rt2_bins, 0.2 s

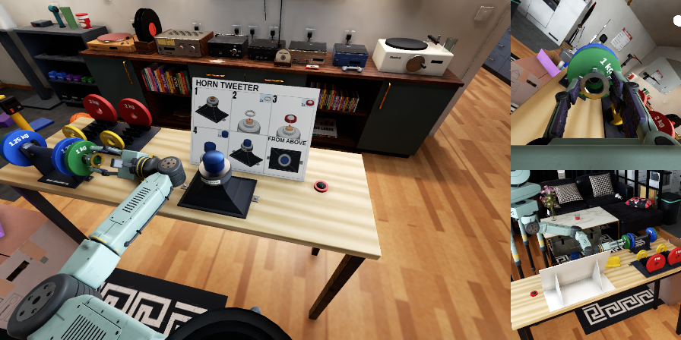R 858 287 907, 50 87 0, 64 -37 67, 50. Base. Camera 234 -24 1351, 69 -21 -70, -30 -96 0

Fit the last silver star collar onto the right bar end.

0 130 131 127 128 128 128 164 128 128 128
